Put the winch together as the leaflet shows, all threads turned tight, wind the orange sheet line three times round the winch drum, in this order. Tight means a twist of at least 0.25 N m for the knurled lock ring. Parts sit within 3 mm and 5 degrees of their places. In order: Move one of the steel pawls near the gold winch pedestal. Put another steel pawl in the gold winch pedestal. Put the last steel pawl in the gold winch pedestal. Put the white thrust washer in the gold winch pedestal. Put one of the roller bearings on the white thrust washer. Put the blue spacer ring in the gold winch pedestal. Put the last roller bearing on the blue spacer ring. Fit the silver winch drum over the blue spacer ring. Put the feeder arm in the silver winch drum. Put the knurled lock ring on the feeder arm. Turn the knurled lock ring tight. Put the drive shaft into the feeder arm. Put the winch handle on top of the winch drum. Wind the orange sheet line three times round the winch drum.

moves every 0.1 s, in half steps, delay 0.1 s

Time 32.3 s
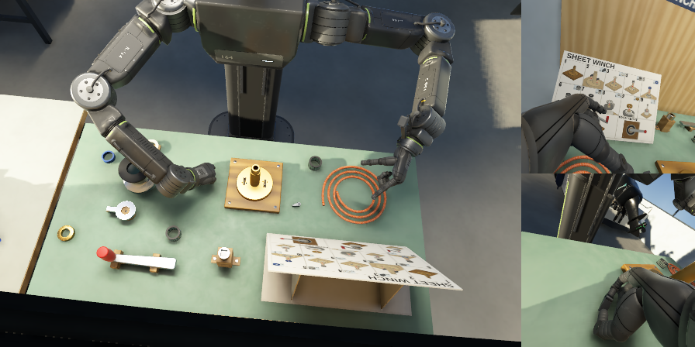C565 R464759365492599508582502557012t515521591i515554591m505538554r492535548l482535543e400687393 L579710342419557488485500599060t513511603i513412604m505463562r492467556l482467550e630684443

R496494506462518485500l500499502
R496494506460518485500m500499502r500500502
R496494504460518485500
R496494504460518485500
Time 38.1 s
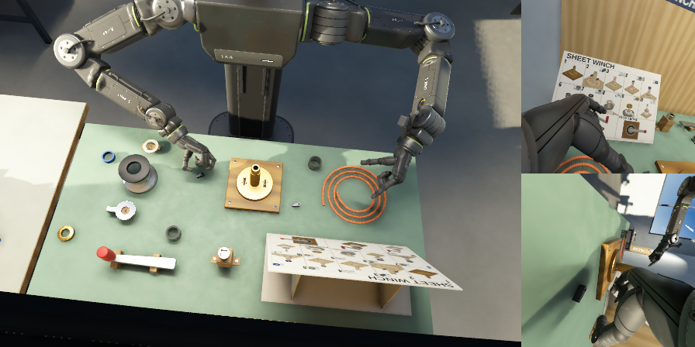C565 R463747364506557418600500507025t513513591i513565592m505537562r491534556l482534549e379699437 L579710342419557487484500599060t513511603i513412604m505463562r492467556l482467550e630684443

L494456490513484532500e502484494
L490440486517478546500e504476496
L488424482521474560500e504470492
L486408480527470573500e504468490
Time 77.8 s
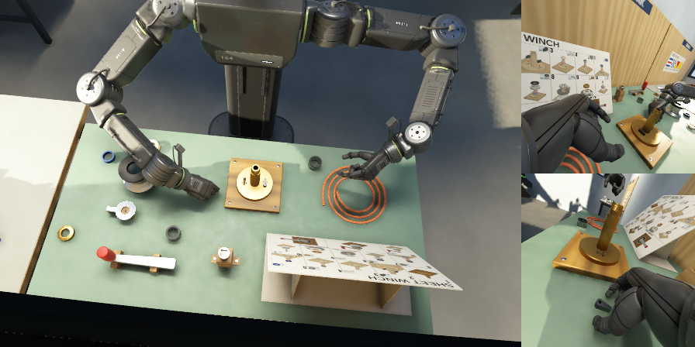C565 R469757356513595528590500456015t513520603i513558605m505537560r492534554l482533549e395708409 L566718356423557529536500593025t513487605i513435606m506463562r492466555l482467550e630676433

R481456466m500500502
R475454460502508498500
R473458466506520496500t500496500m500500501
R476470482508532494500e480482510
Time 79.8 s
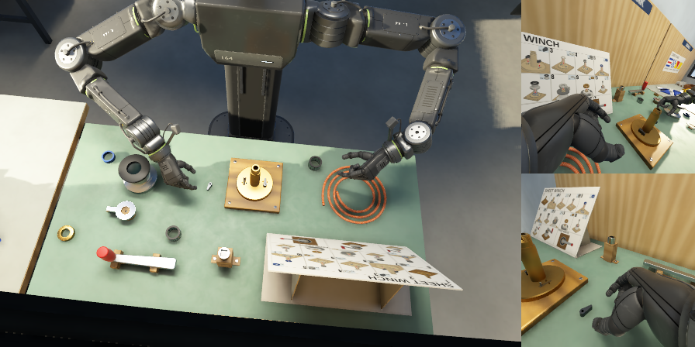C565 R459745358558581504507499400025t512514604i512565606m505537563r492534555l482533550e379701435 L566718356423557529536500593025t513487605i513435606m506463562r492466555l482467550e630676433

R490496522500546486500
R490496520498546486500
R490496520498546486500
R496504516498546486500e513534532
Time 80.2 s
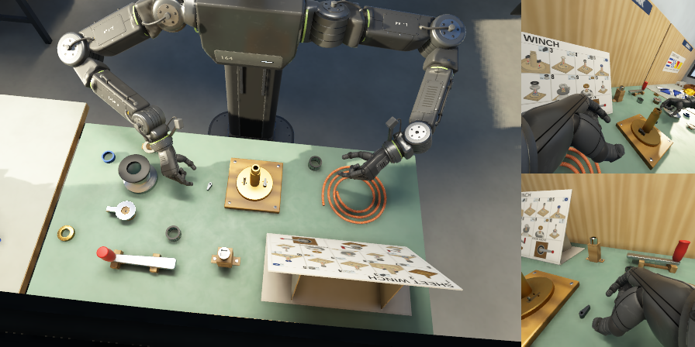C565 R457744361563577488482499402025t512514604i512565606m505537563r492534555l482533550e379704442 L566718356423557529536500593025t513487605i513435606m506463562r492466555l482467550e630676433

R502514514496546486500
R510522508496536488500
R516528502498524492500
R516526498
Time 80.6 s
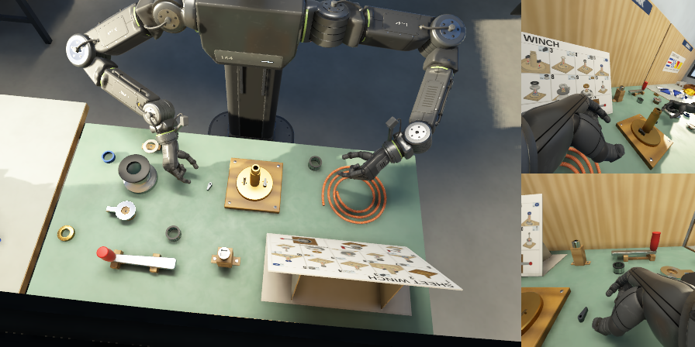C565 R458746362564572472459500409025t512514604i512565606m505537563r492534555l482533550e383712446 L566718356423557529536500593025t513487605i513435606m506463562r492466555l482467550e630676433

R514520496
hold
R502504500
hold
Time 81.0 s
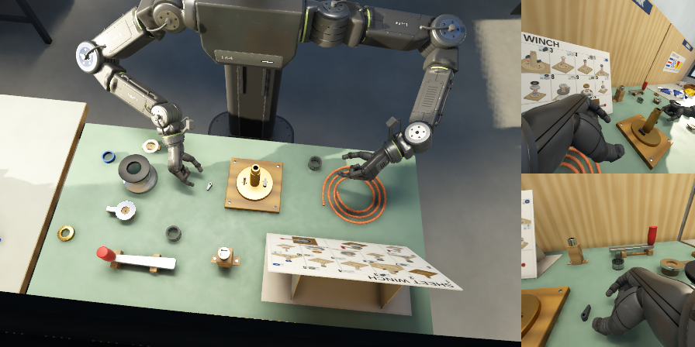C565 R460749361564571470456501410025t512514604i512565606m505537563r492534555l482533550e385715445 L566718356423557529536500593025t513487605i513435606m506463562r492466555l482467550e630676433

hold
hold
R512510496498498500500
R524522490498496500500
R536534485
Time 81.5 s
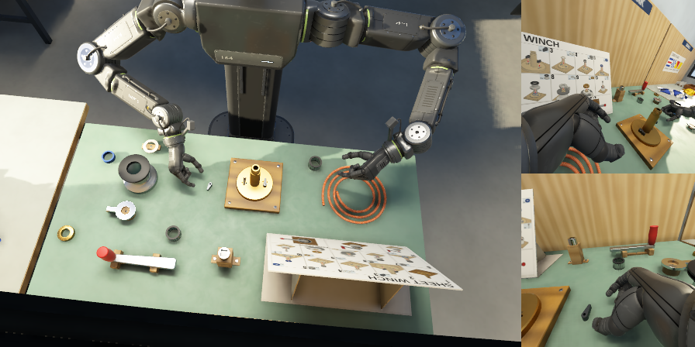C565 R461751360564571470457500410025t512514604i512565606m505537563r492534555l482533550e387717445 L566718356423557529536500593025t513487605i513435606m506463562r492466555l482467550e630676433

R540540483498496500500
R536536485
R528528489
R518516494
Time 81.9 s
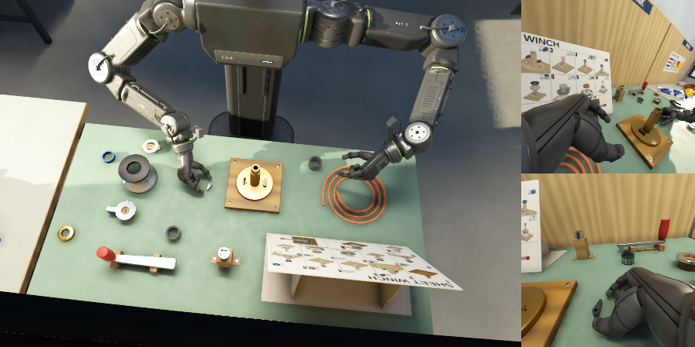C565 R467757357564571470459499409025t512514604i512565606m505537563r492534555l482533550e393724443 L566718356423557529536500593025t513487605i513435606m506463562r492466555l482467550e630676433

hold
hold
hold
Rt499503500i500496499
R502502500t499509500i500491500
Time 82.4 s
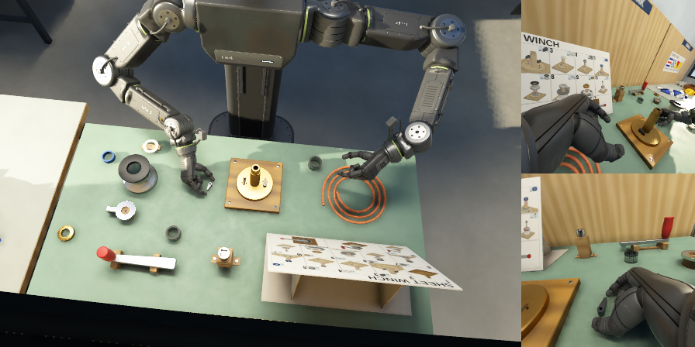C565 R468757357564571470459499409025t513514604i512565605m505537563r492534555l482533550e394725442 L566718356423557529536500593025t513487605i513435606m506463562r492466555l482467550e630676433

Rt499513500i500487500
Rt499512500i501488500
Rt499510500i500493500
Rt500502499i501494498m500500499
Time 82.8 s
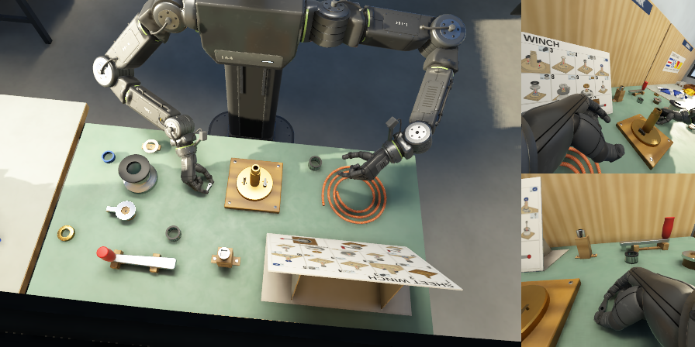C565 R469757357564570470459499409012t513522605i513558607m505537563r492534555l482533550e394725442 L566718356423557529536500593025t513487605i513435606m506463562r492466555l482467550e630676433

Rm500500498r500500499l500500499
Rr500500498l500500498
Rt499502499i500495499m500500498
R500500504
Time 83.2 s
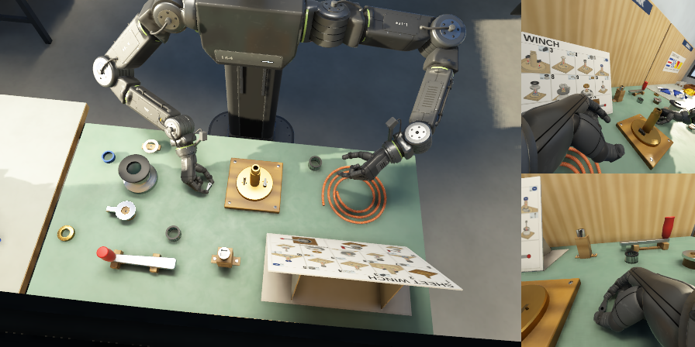C565 R469757357564571470459499409013t514521604i513557605m506537561r492534554l482533548e394726442 L566718356423557529536500593025t513487605i513435606m506463562r492466555l482467550e630676433

R500490504
R502478504
R520460504500492500500i500496499m500500499r500501499e494488476
R542446503500484500500
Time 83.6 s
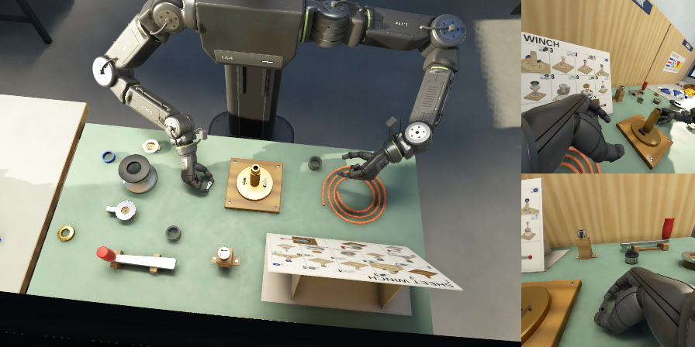C565 R470755357564571471459499409013t513521604i513556606m506537560r492534553l482533548e394725441 L566718356423557529536500593025t513487605i513435606m506463562r492466555l482467550e630676433

R574440505500472500500
R598442506500464500500
R610448508500460500500
R608460508498462500500
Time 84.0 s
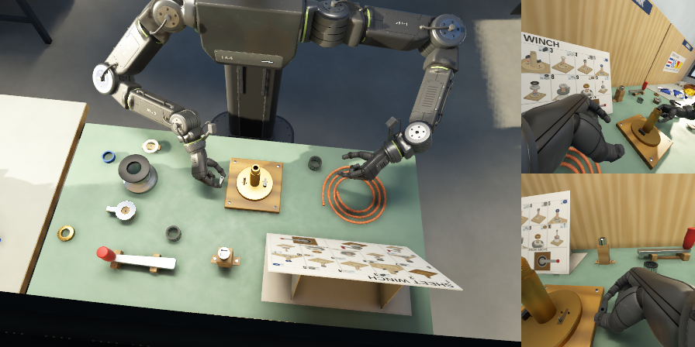C565 R484746358568571482476499403013t513521604i512556605m506537559r492534552l482533548e397726431 L566718356423557529536500593025t513487605i513435606m506463562r492466555l482467550e630676433

R582482504500472500500e537510443
R554504503500482498500e527508467
R528514501500492498500e516506486
R514514502
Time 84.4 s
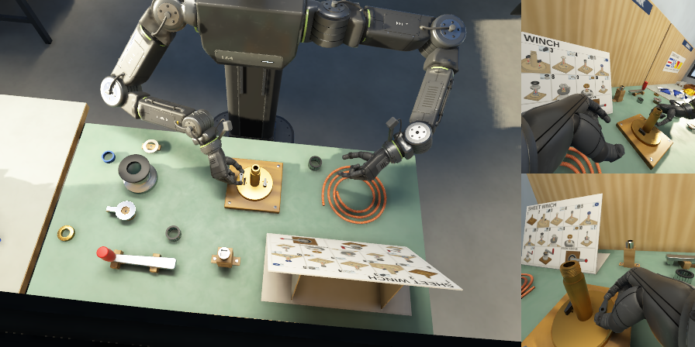C565 R495745358570571491488499401013t513521604i512556605m506537559r492534552l482533548e403727424 L566718356423557529536500593025t513487605i513435606m506463562r492466555l482467550e630676433

hold
hold
hold
hold
hold
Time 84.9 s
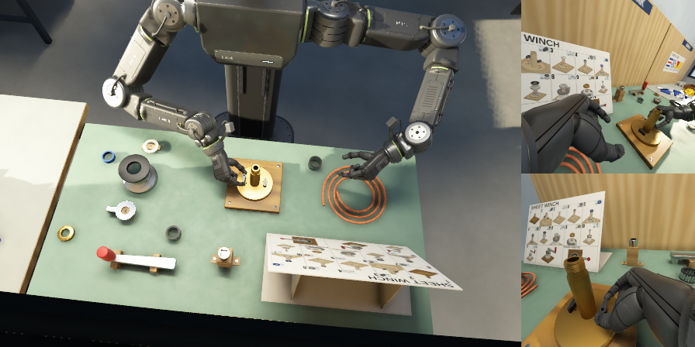C565 R496746358570570491488499401013t513521604i512556605m506537559r492534552l482533548e403728424 L566718356423557529536500593025t513487605i513435606m506463562r492466555l482467550e630676433

hold
hold
R496500502
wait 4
R500500502500504502500
R502500502502506504500
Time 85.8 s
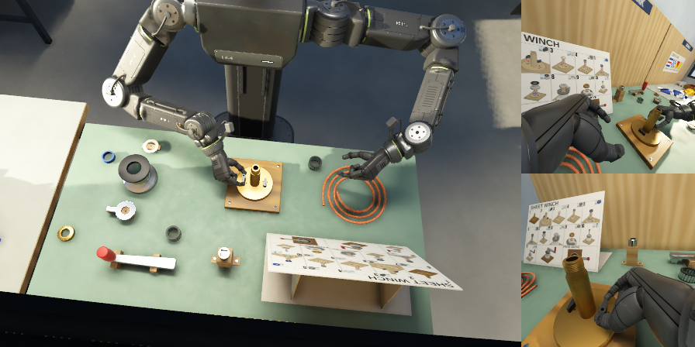C565 R496746358570571491488499401013t513521604i512556605m506537559r492534552l482533548e403728424 L566718356423557529536500593025t513487605i513435606m506463562r492466555l482467550e630676433

R504504504502508504500
R502508504
R502512504
R498514502
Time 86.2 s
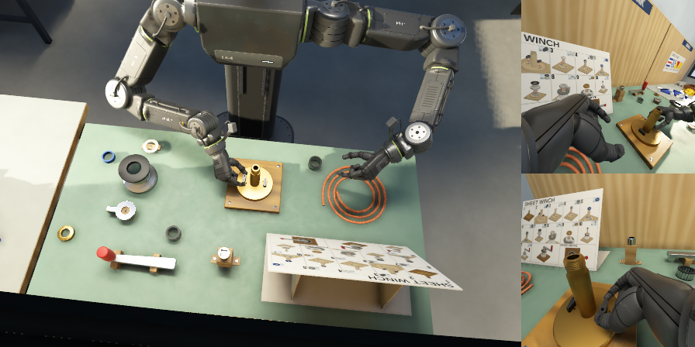C565 R496747359569572489485500401013t513521604i512556605m506537559r492534552l482533548e405730424 L566718356423557529536500593025t513487605i513435606m506463562r492466555l482467550e630676433

R498514500
R498514500
R498510502
hold
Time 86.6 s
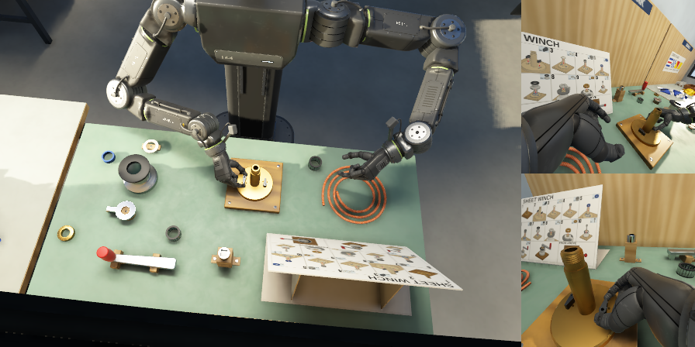C565 R496749358569572489485500401013t513520604i512556605m506537559r492534552l482533548e405730425 L566718356423557529536500593025t513487605i513435606m506463562r492466555l482467550e630676433

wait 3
Rt500502500i500499500
Rt499500500i500499500
Rt500499500i500501500
Rt500498500i500502500
Rt500498500i500503500
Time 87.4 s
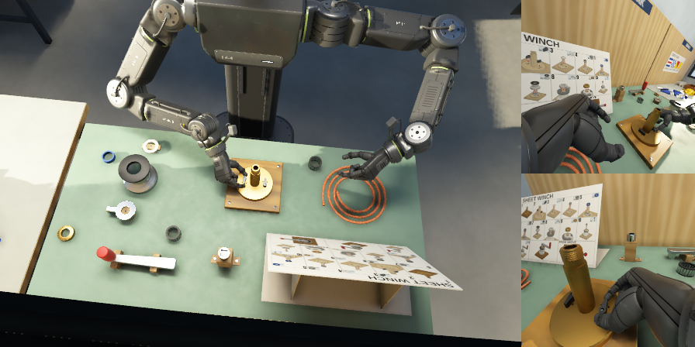C565 R496750359569572489484500401015t513519605i512557606m506537559r492534552l482533548e405730425 L566718356423557529536500593025t513487605i513435606m506463562r492466555l482467550e630676433

Rt500497500i500503500
Rt500492500i500509500m500500501r500500501l500500501
Rt500488500i500513500m500500502r500500502
Rt500491500m500500503
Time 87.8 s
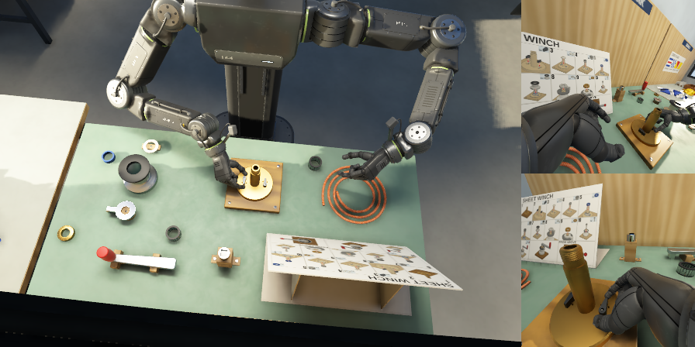C565 R496750359569572489484500401023t513514605i512564606m506537559r492534553l482533548e405730425 L566718356423557529536500593025t513487605i513435606m506463562r492466555l482467550e630676433

Rl501500501
Rt500498500r500500501
hold
Rr500499501
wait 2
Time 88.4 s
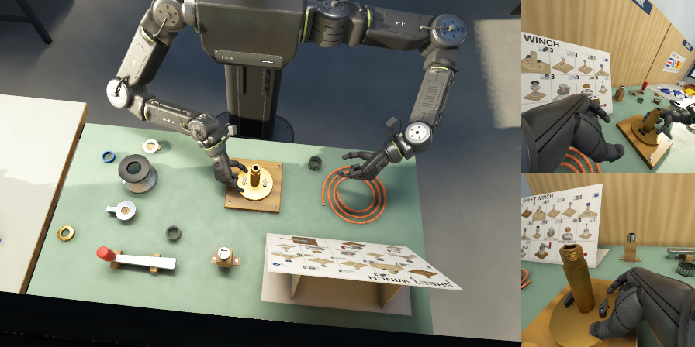C565 R496750359569572489484500401035t513506605i512572606m506537562r492533555l482533550e405730425 L566718356423557529536500593025t513487605i513435606m506463562r492466555l482467550e630676433

hold
R498494502
R496482502
R482470504
R464458507
R442450505
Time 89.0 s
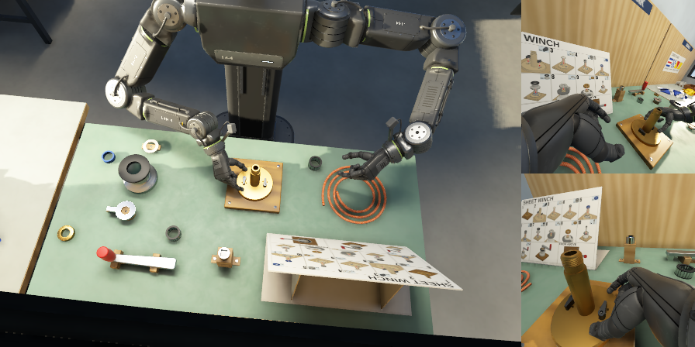C565 R494746359568572489484500401035t513506605i512572606m506537562r492533555l482533550e403729425 L566718356423557529536500593025t513487605i513435606m506463562r492466555l482467550e630676433

R426444503500496500500
R412442494500492502500
R402438484500486504500e412396508
R390438476500482504500
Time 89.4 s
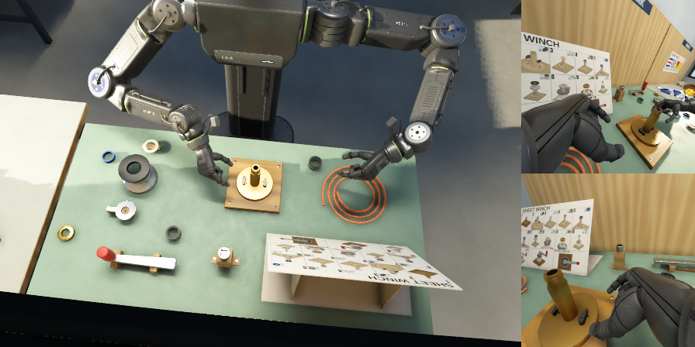C565 R481737358568573491488499401035t513506605i512572606m506537562r492533555l482533550e391717427 L566718356423557529536500593025t513487605i513435606m506463562r492466555l482467550e630676433

R382440478500478504500
R376446488500476504500
R372456502500474504500
R372466520500472504500
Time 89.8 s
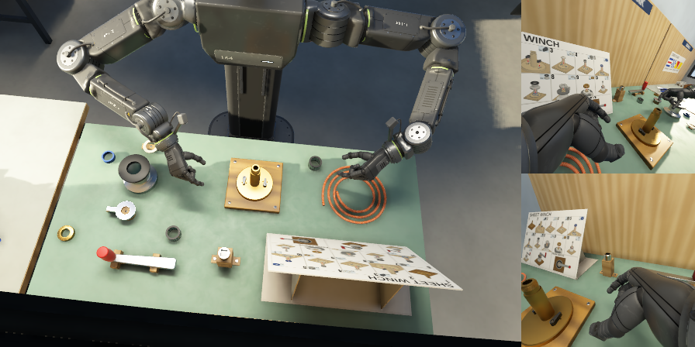C565 R461728356566575501501500400035t513506605i512572606m506537562r492533555l482533550e378697433 L566718356423557529536500593025t513487605i513435606m506463562r492466555l482467550e630676433

R373478534500472504500
R377490550500470506500
R381502562500470506500
R393512574498470506500
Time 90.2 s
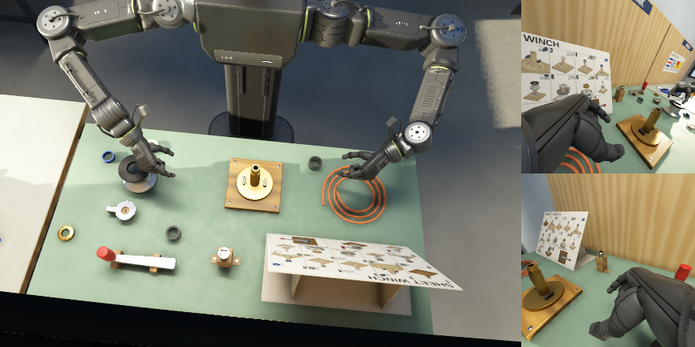C565 R441726363563577511517500401035t513506605i512572606m506537562r492533555l482533550e373681446 L565718356423557529536500593025t513487605i513435606m506463562r492466555l482467550e630676433

R404522586498472504500
R418532598498472504500
R432542605500474504500
R446554605500476504500
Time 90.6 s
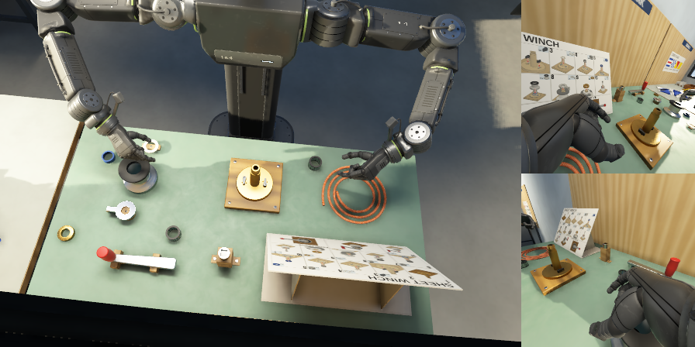C565 R426730378558579518532499405035t513506605i512572606m506537562r492533555l482533550e373668456 L565718356423557529536500593025t513487605i513435606m506463562r492466555l482467550e630676433

R458566595502480504500
R469568573502486502500
R483560546
R494544524
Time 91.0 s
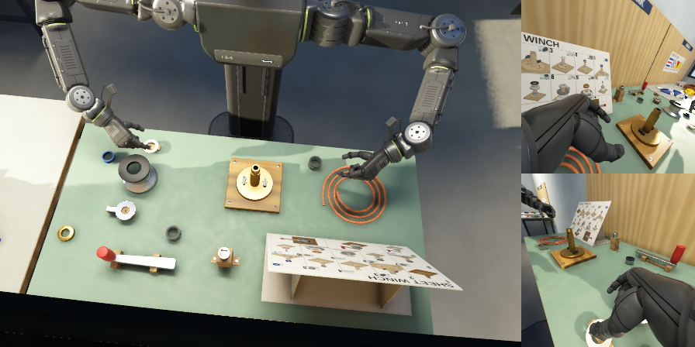C565 R420741390555580523539500408035t513506605i512572606m506537562r492533555l482533550e373665460 L565718356423557529536500593025t513487605i513435606m506463562r492466555l482467550e630676433

R500530510
hold
hold
R500502502
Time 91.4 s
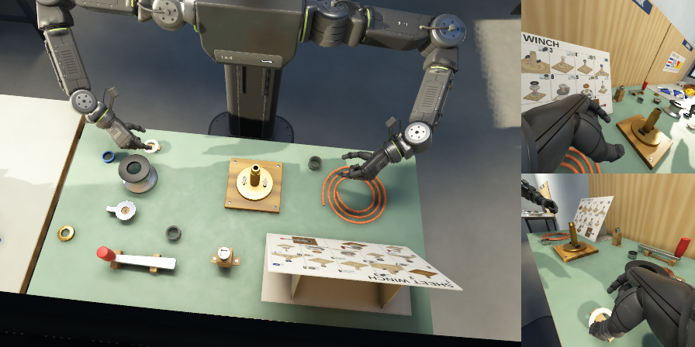C565 R420745391555580524540500408035t513506605i512572606m506537562r492533555l482533550e373666459 L565718356423557529536500593025t513487605i513435606m506463562r492466555l482467550e630676433

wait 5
R502498502
hold
hold
hold
Rt500496500i500504500
Rt500495500i500505500
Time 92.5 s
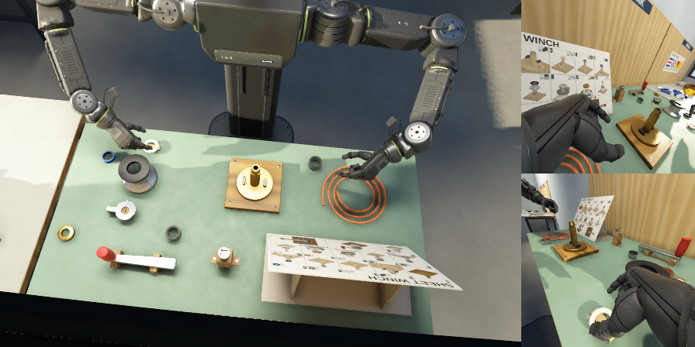C565 R420745391555580524540500408036t513506605i512573606m506537562r492533555l482533550e373667459 L565718356423557529536500593025t513487605i513435606m506463562r492466555l482467550e630676433

hold
hold
R500502502
R502516502498498500500
R502534504
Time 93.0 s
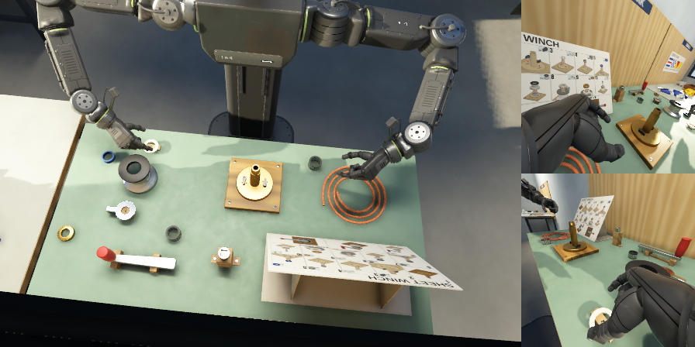C565 R420745391555580524540500408043t513501605i512577606m506537562r492533555l482533550e373667459 L565718356423557529536500593025t513487605i513435606m506463562r492466555l482467550e630676433

R500550504
R500556504
R500552504
R500540502
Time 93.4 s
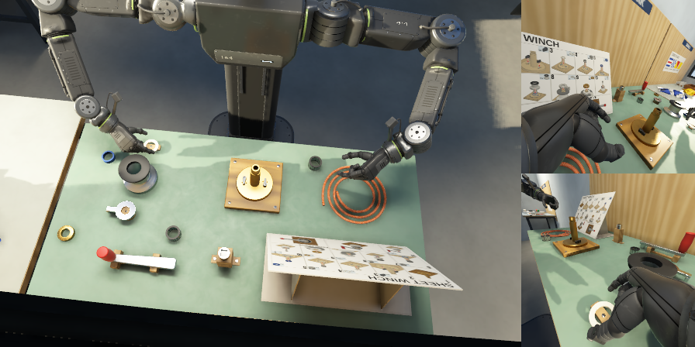C565 R420753392555580524541500409043t513501605i512577606m506537562r492533555l482533550e372672456 L565718356423557529536500593025t513487605i513435606m506463562r492466555l482467550e630676433

R500524502
hold
hold
hold
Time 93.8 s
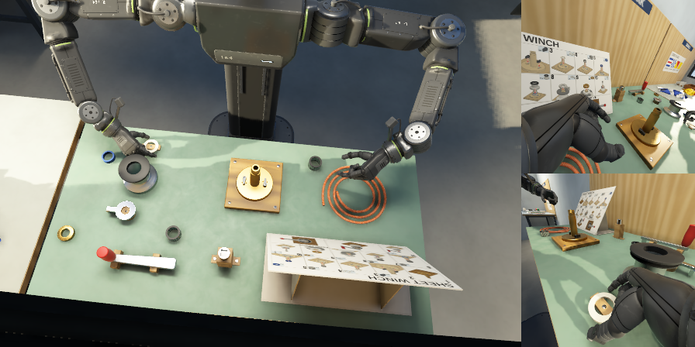C565 R420757392555580524541500409043t513501605i512577606m506537562r492533555l482533550e372674455 L565718356423557529536500593025t513487605i513435606m506463562r492466555l482467550e630676433

hold
Rt500505500i500496500
Rt500510500i500490500
Rt500511500i500490500
Rt500510500i500490500
Rt500497500i500499500
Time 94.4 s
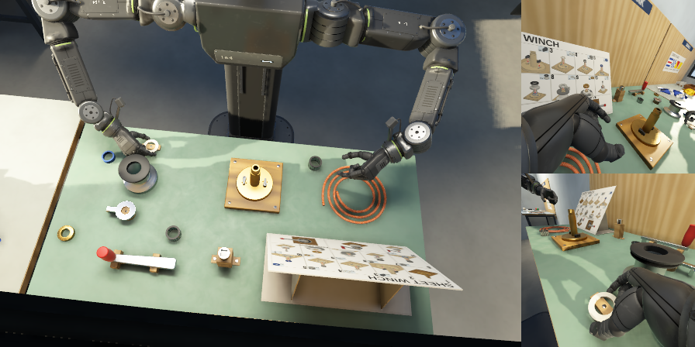C565 R420757392555580524541500409031t513510605i512569606m506537562r492533555l482533550e372674455 L565718356423557529536500593025t513487605i513435606m506463562r492466555l482467550e630676433

Rt501501500i501496500m500500499r500500499
Rt501503499i501495499m500500497r500500497l500500498
Rt500506499
Rt500507499i500494499m500500497
